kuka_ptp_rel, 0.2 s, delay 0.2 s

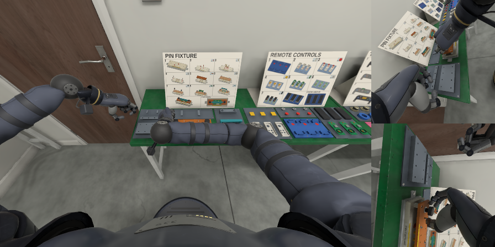R joints 60 5 -84 105 4 -101 26, 506 51 874, 48 -52 -70, 74 68 0, 35, tips 13 22 124, 26 71 124, 6 73 125, -10 42 59, -22 41 54. L joints 62 70 -61 111 94 -60 -19, 493 262 925, 0 0 -100, -58 81 -1, 11, tips 18 -28 106, 17 -66 108, 7 -43 74, -10 -40 66, -21 -39 59. Torso joints 643. Base. Head 0 52. Camera 125 0 1347, 62 0 -79, 0 -100 0

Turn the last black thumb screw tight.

R: PTP_REL {A1 1.49, A2 5.88, A3 -1.52, A4 5.46, A5 2.67, A6 9.45, A7 -4.13}
R: GRIP(34.5)
R: SET_ring({ring_x 0.0, ring_y 0.4, ring_z 2.2})
R: SET_little({little_x 0.5, little_y 0.1, little_z 1.1})
L: PTP_REL {A1 0.01, A2 -0.12, A3 -0.07, A4 0.10, A5 -0.25, A6 0.01, A7 0.24}
L: GRIP(11.6)
SET_torso({t1 0.9})
